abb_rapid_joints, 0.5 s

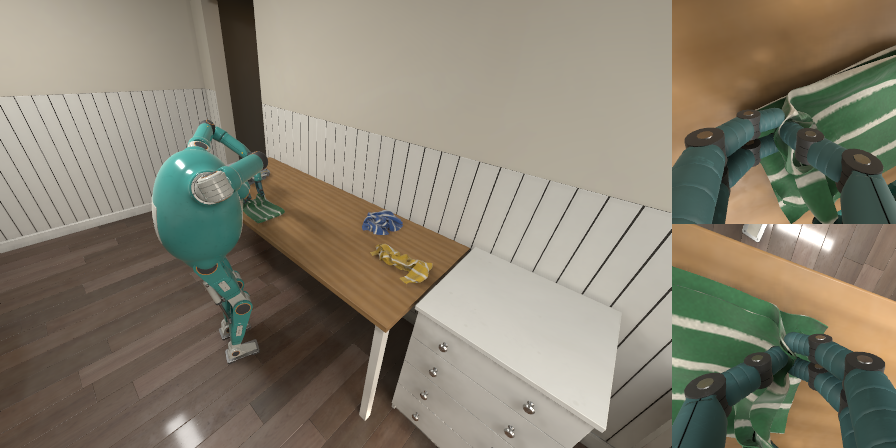R joints 112 -18 -95 65 105 -60 -26, 225 291 858, -3 10 -99, -59 80 10, 0, tips 0 -5 143, 12 8 145, -12 9 146. L joints 74 95 -95 119 -82 45 -63, 350 341 859, 8 -26 -96, -12 -96 25, 0, tips 0 5 143, 12 -8 145, -12 -8 145. Torso joints 487. Base. Camera -93 -1304 1666, 45 72 -52, 86 -50 5
T_ROB_R: MoveAbsJ [112.4,-17.7,-95.2,64.7,105.3,-60.2,-25.8], vmax, fine, tool0;
T_ROB_R: g_MoveTo 0.0;
T_ROB_R: Set_thumb [0.0,-4.9,142.7];
T_ROB_R: Set_index [11.5,8.1,145.0];
T_ROB_R: Set_middle [-11.5,8.6,145.8];
T_ROB_L: MoveAbsJ [74.4,95.0,-95.0,119.2,-82.2,44.6,-62.9], vmax, fine, tool0;
T_ROB_L: g_MoveTo 0.0;
T_ROB_L: Set_thumb [0.0,5.4,143.2];
T_ROB_L: Set_index [11.5,-7.7,145.4];
T_ROB_L: Set_middle [-11.5,-7.6,145.3];
Set_torso [486.8];
Set_base [0.0,0.0,0.0];

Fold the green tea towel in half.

T_ROB_R: MoveAbsJ [110.0,-19.5,-96.7,62.3,104.2,-59.4,-27.3], vmax, fine, tool0;
T_ROB_R: Set_thumb [0.0,1.0,140.1];
T_ROB_R: Set_index [11.5,2.3,142.4];
T_ROB_R: Set_middle [-11.5,1.4,142.5];
T_ROB_L: MoveAbsJ [72.2,93.4,-95.7,117.7,-83.6,42.3,-63.9], vmax, fine, tool0;
T_ROB_L: Set_thumb [0.0,-2.7,139.1];
T_ROB_L: Set_index [11.5,-1.0,142.5];
T_ROB_L: Set_middle [-11.5,-1.1,142.9];
Set_base [0.0,-0.2,0.0];
